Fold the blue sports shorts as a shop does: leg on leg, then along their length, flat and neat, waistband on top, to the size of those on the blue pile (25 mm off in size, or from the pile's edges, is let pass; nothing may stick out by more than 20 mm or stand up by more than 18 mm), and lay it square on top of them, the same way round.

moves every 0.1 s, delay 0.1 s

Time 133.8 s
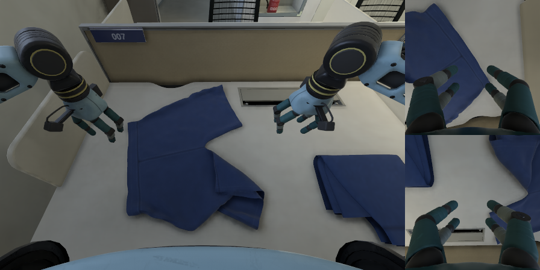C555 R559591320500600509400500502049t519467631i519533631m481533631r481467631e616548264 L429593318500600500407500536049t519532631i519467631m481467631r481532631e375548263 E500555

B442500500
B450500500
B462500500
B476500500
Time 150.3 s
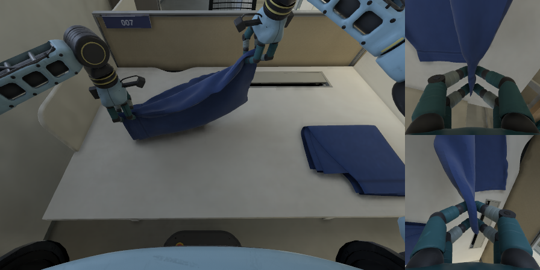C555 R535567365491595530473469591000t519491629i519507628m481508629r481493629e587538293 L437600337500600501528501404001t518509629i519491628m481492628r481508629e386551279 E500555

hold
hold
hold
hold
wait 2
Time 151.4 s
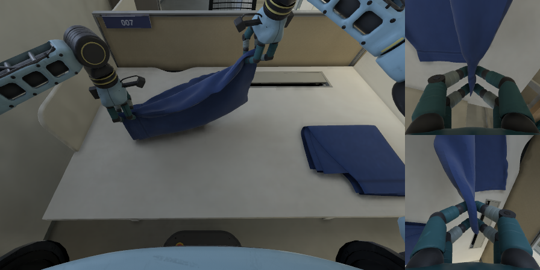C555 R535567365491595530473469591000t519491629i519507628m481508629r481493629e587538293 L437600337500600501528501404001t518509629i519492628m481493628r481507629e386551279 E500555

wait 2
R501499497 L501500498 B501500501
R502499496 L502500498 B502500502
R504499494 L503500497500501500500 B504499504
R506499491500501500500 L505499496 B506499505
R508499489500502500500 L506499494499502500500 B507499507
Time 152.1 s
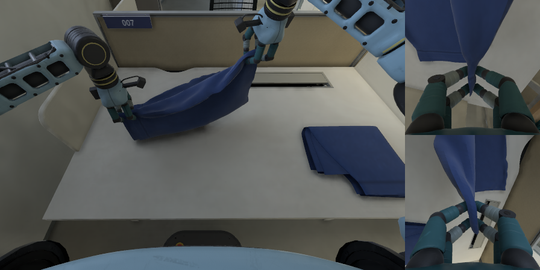C555 R535567364491595530473469591000t519491629i519507628m481508629r481493629e588539293 L438600336500600501528501404001t518509629i519492628m481493628r481507628e386551279 E500555

R509500487 L507499493 B508499508
R510499484500502500500e513498492 L507499491500502500500 B510499509
R511499481500502500500 L509499490500502500500 B511499510
R513499480500503500500 L510500490500503500500 B512498511
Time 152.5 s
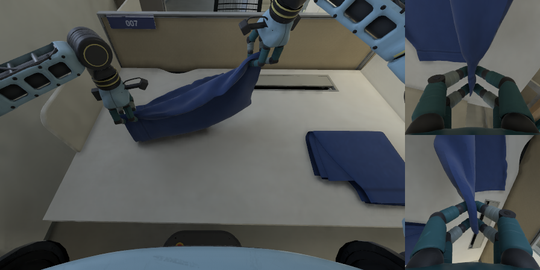C555 R538567360492595530475469592000t519491629i519507628m481508629r481493629e592539290 L439600334500600500526500404001t518509629i519492628m481493628r481507628e386551280 E500555

R513500478499503500500 L510499489500503500500 B513498513
R514500476499504500500 L511499488500504500500 B515498514
R514500475499504500500 L511499487500504500500 B516498514
R514499474500504500500 L512500487500504500500 B516498515
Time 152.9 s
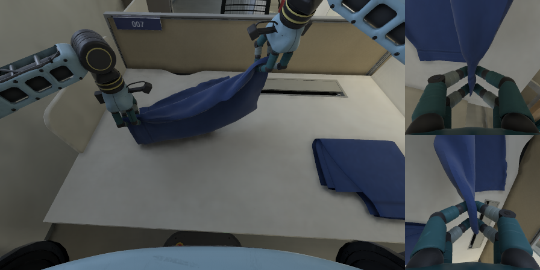C555 R542567353493595530478469592000t519491629i519507628m481508629r481493629e598539286 L443600331500600501523501403001t518509629i519491628m481493628r481507628e386552280 E500555

R515499473500504500500 L513500486500503500500 B516498516
R516499471500504500500 L513499485500504500500 B517498516
R516499470499504500500 L512499484499504499500 B517498516
R515500471499504500500 L512499485499504499500e502498502 B517498516
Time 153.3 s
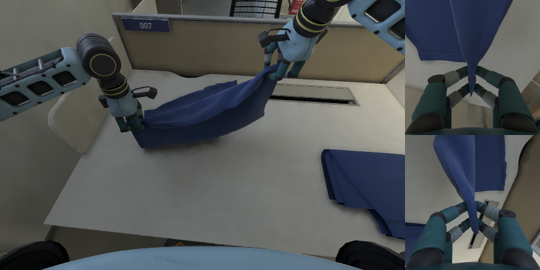C555 R546566345494595531483468593000t519491629i519507628m481508629r481493629e604540280 L447600327500600501519501402001t518509629i519491628m481493628r481507628e386552280 E500555

R514499471499504500500 L512500485499504500500e500497501 B517498516
R514499470499504500500 L512499485500504500500 B517498516
R514499470499504500500 L512500484500504500500 B517498516
R513499471 L511499485500504500500 B517498515
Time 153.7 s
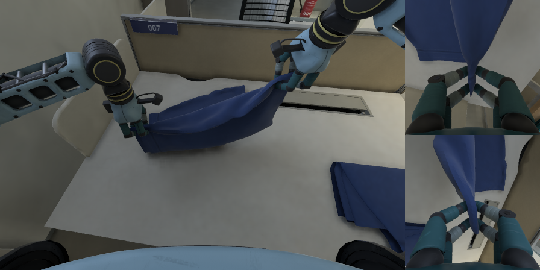C555 R551567335495595531487469594000t519491629i519507628m481508629r481493629e610541273 L451600322500600500514500401001t518509629i519491628m481493628r481507628e386552280 E500555

R512499472500503500500 L510499485500504500500 B516498515
R511499474500503500500 L510499486 B515499514
R510499474500504500500 L509499486500503500500 B514499513
R508499475 L508499487500503500500 B513498512
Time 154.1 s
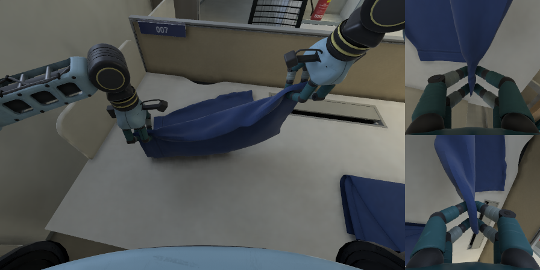C555 R555567326496595531490468594000t519491629i519507628m481508629r481493629e615542266 L454600317500600500510500400001t518509629i519491628m481493628r481507628e387552281 E500555

R508499478499503500500 L507500488500503500500 B512498512
R508500480499503500500 L507500489500503500500 B511499510
R507499482 L506500490 B509499509
R504499484500502499500 L504499491500502499500 B508499508
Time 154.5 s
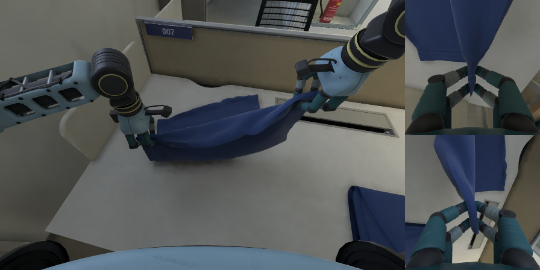C555 R558567319497595531494469595000t519491629i519507628m481508629r481493629e618542261 L457600313500600501506501400001t518509629i519491628m481493628r481507628e387552282 E500555

R504499486 L504499492 B506499506
R503499489500501500500 L503499494 B505499504
R503499492 L502500496499501500500 B503500503
B502500502
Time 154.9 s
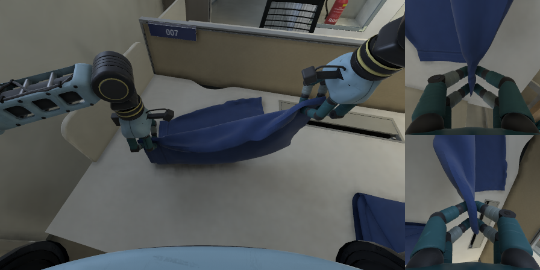C555 R560567314499595531496469595000t519491629i519507628m481508629r481493629e619543257 L458600311500600501505501400001t518509629i519491628m481493628r481507628e388552282 E500555

L500500498
hold
hold
hold
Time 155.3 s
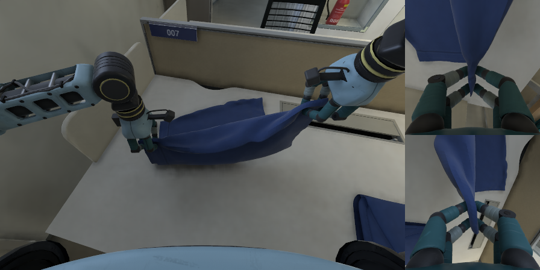C555 R560567313498595531496469595000t519491629i519507628m481508629r481493629e620543256 L459600311500600500504500400001t518509629i519491628m481493628r481507628e388552282 E500555

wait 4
R499500500 L499500500
R499502509 L499501504499500500500
R499505518499500500500 L499502508
R500507526498500500500 L500503512498500500500
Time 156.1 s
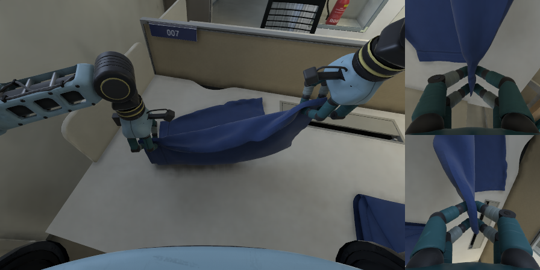C555 R560567315498595531496469595000t519491629i519507628m481508629r481493629e619543257 L458601312500600499504499400001t518509629i519491628m481493628r481507628e388552282 E500555

R500508529 L500503514498499500500
R500508530498499499500 L500503514497499500500
R499508529 L500503513
R499509529499500499500 L499503513498500499500
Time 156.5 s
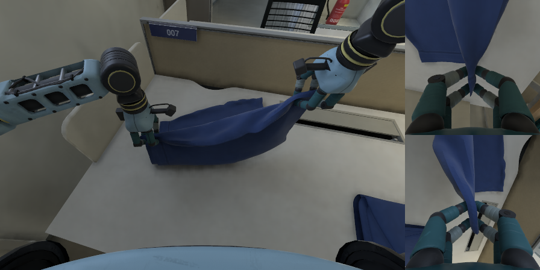C555 R560570325498596528496472596000t519491629i519507628m481508629r481493629e617544263 L459602316500600496505496400001t518509629i519492628m481493628r481507628e390553284 E500555

R499509530499500500500 L499503513498500499500
R499508530499500500500 L499503513498500500500
R500509529498499500500 L500503513498500500500
R500510528 L500504513498499500500
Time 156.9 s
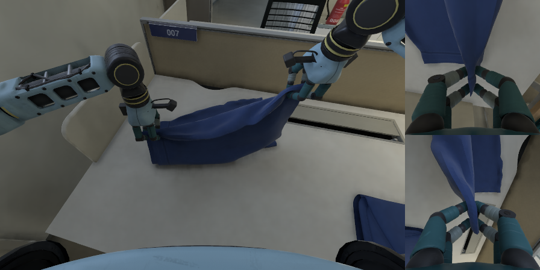C555 R560573335499597526495474597000t519491629i519507628m481508629r481493629e613544269 L459603321500600493505493400001t518509629i519492628m481493628r481507629e392554286 E500555

R500512527499500500500 L500505513498499500500
R499514527 L499507513497500500500
R499516526500500499500e488501515 L499508513
R499518524 L499509513497500500500
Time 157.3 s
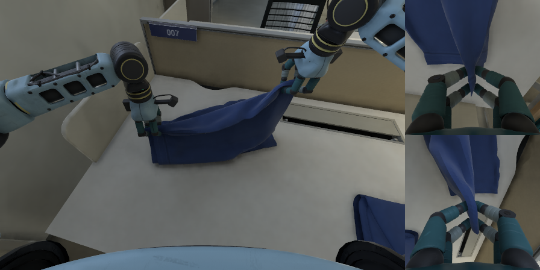C555 R560578344498597523495477597000t519491629i519507628m481508629r481493629e609546275 L459605325500599490505490401001t518509629i519492628m481493628r481507629e395554288 E500555

R500518524500500500500 L499509513
R500519523500500500500 L500509512498500499500
R500519524500500500500 L500509512498500499500
R500520523 L500509512497500499500
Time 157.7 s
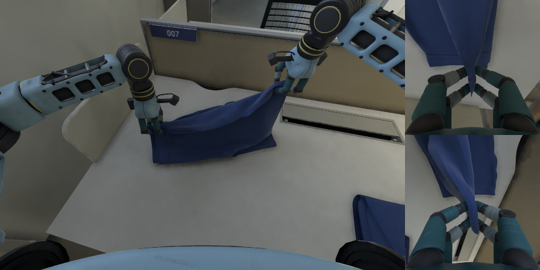C555 R560585353499597522495478597000t519491629i519507628m481508629r481493629e606547279 L459609330501599487505487401001t518509629i519492628m481493628r481507629e397556290 E500555

R499520523500500500500 L499509512
R499520523 L499509512498500500500
R499520523500500500500 L499509512498500500500
R500520522 L500510512497500500500
